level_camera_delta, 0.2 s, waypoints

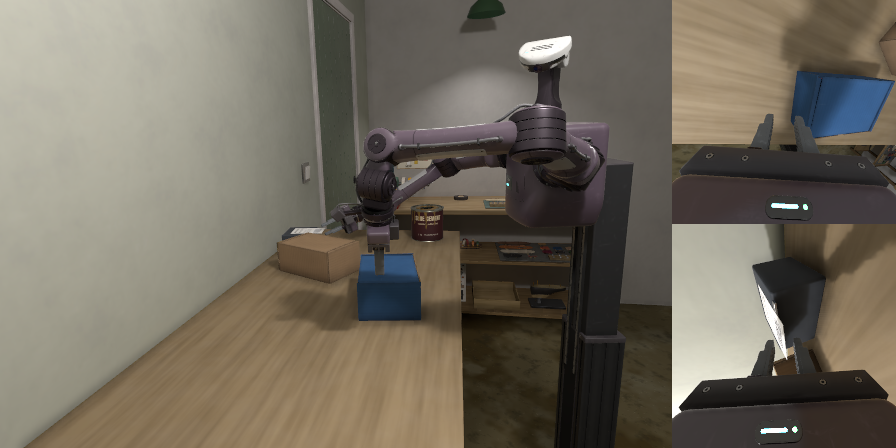R -64 431 1723, -91 31 -29, 34 94 -5, 26. L 83 333 964, 3 95 30, 9 -30 95, 30. Base. Camera 519, -1 23 97, 100 5 0

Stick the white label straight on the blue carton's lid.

R490501500500500500500 L500500500
